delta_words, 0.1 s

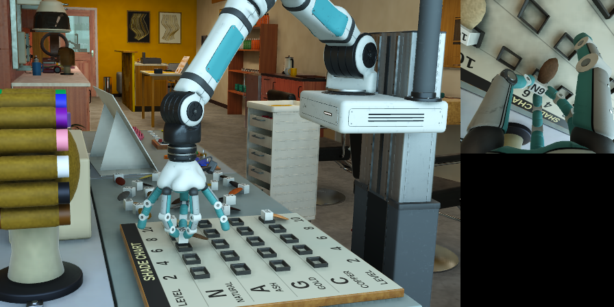R -93 374 1144, 0 100 0, -2 0 -100, 25, tips 0 -21 145, 89 -29 145, 13 17 146, -11 15 145, -88 -29 145. Base. Camera 433, 0 18 98, 100 -2 0

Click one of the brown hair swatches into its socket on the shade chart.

R right 2 near 1 cw 1 close 15t500517490i500500500m489483488r508490493l500500500 B500500500
